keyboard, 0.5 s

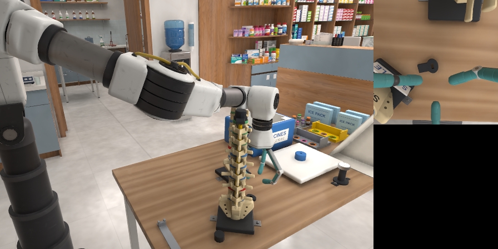R 222 499 720, 0 100 0, 100 0 2, 46, tips 0 -30 167, 25 15 167, -25 15 168. Base. Camera 566, -1 36 93, 100 3 0

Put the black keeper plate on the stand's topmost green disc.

> a7 f34 w3 e4 z2
